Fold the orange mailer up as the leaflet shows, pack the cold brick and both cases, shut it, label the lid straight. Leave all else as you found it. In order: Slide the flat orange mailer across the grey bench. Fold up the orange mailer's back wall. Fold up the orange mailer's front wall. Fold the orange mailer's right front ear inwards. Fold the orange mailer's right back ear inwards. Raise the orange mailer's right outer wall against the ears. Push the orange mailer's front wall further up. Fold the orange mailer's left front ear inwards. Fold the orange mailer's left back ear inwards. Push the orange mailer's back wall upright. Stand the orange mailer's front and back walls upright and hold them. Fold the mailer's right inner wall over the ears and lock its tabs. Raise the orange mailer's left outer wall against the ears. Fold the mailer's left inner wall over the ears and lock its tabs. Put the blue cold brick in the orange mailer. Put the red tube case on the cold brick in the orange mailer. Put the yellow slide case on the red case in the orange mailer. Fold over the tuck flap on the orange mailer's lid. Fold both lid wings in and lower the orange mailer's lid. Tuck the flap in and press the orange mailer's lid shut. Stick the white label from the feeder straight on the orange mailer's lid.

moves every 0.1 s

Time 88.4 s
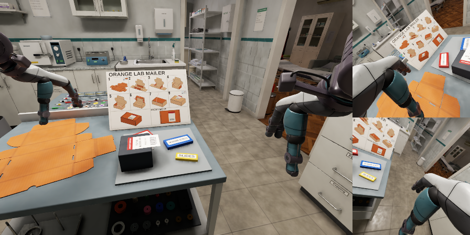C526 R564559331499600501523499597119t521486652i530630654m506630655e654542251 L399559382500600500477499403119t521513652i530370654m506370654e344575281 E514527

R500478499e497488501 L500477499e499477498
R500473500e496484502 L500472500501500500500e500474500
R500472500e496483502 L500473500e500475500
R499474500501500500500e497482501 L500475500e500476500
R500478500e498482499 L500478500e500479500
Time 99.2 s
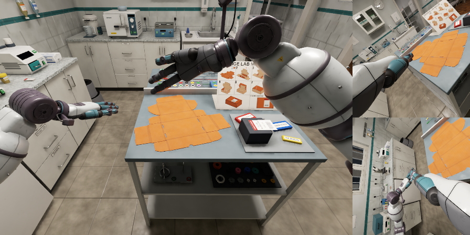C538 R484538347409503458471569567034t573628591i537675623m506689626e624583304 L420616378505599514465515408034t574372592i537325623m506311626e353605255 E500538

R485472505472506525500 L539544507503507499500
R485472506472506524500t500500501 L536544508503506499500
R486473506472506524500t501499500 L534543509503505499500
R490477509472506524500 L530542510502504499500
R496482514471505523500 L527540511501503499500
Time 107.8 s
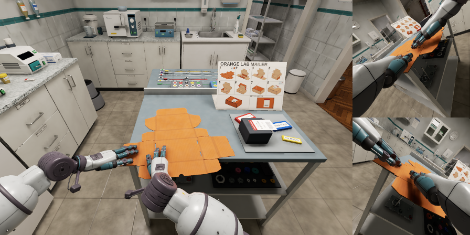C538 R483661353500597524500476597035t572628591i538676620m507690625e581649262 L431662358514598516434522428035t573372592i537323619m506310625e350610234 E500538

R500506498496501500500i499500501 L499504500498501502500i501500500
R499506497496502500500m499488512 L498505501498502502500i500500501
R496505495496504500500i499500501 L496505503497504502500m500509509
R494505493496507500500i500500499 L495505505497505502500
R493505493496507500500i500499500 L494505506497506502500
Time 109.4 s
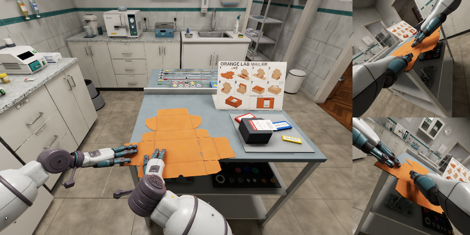C538 R480659349503597523511477597032t572628591i537676621m505684632e573652262 L429662361517597516427523436035t573372592i538323620m507310626e350609238 E500538

R510486512493493501500m501493507e511491516
R514488517492489501500i500502497m501496504 Lm498508508
R515491519492488500500m500508493
R512496515493490500500i500502497m500506495
R507503509495494501500i500504496m500508491 Lm498507507
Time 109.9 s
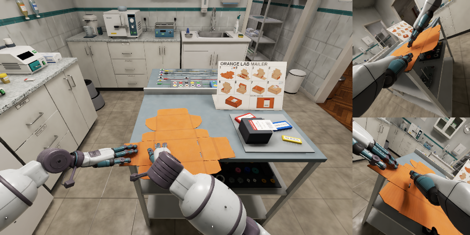C538 R486653356500599510492490599031t572628592i537675622m506684633e580646270 L429662361517597516426523436035t573372592i538323620m507311626e349609237 E500538

R503509504496497501500m500505493
R501512501497499500500m500505494 Lm498506507
R501509501i500499500
hold
Ri500499501
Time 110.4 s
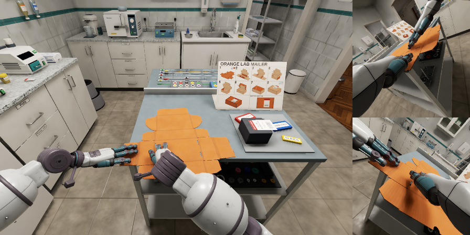C538 R487656356499600508491492599036t572628591i537677619m506691624e582646270 L429662361517597515426523436035t573372592i538323620m506310626e350609238 E500538

hold
R499503500498501500500m500498503 L500505501
R497503498498503500500 L498505503497503503500m499507507
R496503495499506500500m500497504 L496505506497505503500
R495503494499506500500m500498503 L496505506497506502500
R495502494498505500500 L497505506496505502500
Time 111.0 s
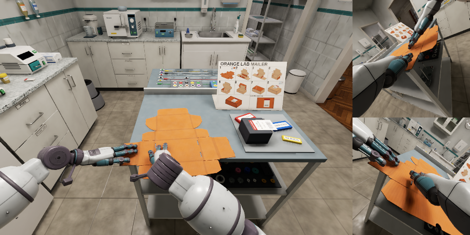C538 R485656354499600508497491600036t572628591i537677619m507693623e579647268 L427662363517597515423523441035t573372592i538323620m506311626e350609240 E500538

R497502496498504500500m499497503 L499505504496504503500
R499502497m499496504 L500505503
R500502498499501499500m499495506
R500503499m499496504
Rm499495505
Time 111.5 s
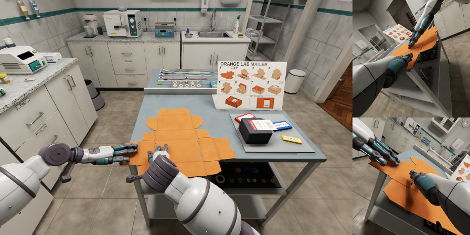C538 R484656353500600509500491600035t572628591i537677619m506691625e577648268 L427662364518597514421523444035t573372592i538323620m506311626e351610242 E500538

Rm499497502
R500502500m500495504
R502495500m500497502
R506488500m500496502e504496506
R519489501500499501500m500500498e518494501
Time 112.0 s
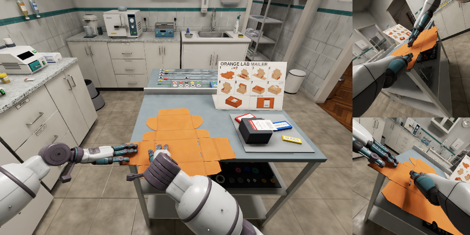C538 R486653353500600509500491600033t572628591i538677619m506685631e578647269 L427662364518597514421523444035t573372592i538323620m506311626e351610242 E500538

R534495503502498501500m500503495e534494492 Lm498506507
R546502503503497500500m500504496e545494484 Lm498506507
R550502504504497500500e550491480 Li500499498
R550504503504497501500e551488478 L500504500i500500499
R547506503503497500500
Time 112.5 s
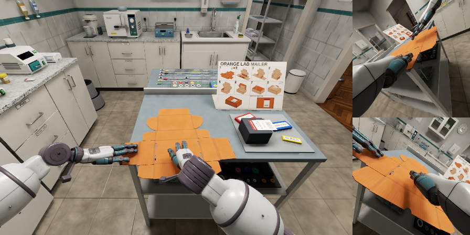C538 R510653354499599515495485599035t572628591i538677619m506690625e601643261 L427662364518597514421523443035t573372592i537323619m506310625e351609242 E500538

R537511503502498500500 L500503500
R526514503502499500500 L500501500
R517518503 Lm500507507
R511519503
R505513502
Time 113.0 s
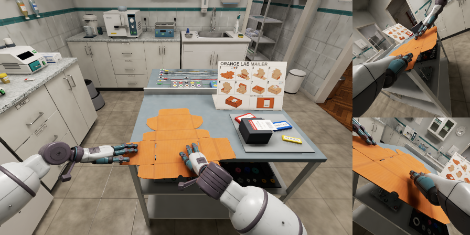C538 R521659356499598518493482598036t572628591i538677619m507691623e613640252 L427661364517598513421522443035t573372592i537323619m506311626e351609242 E500538

hold
Rm499497504 Lm500506507
Rm498496505
R501504500i499499502m498495506
R501504496m498495507 Lm500506507
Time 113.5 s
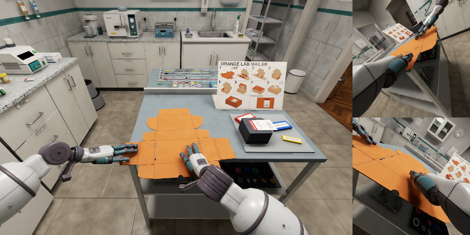C538 R521660356499598520493480598037t572628591i538679618m507693622e614640251 L427661364517598513421521443035t573372592i537323619m506310626e351609242 E500538

R501504493i499498502m498494507
R501503491i499497503m498494507 L501503500m500506506
R501503491i500498502m498495506
R501504491i500498502m498493507e503498498 L501503500
R500504492m499493508
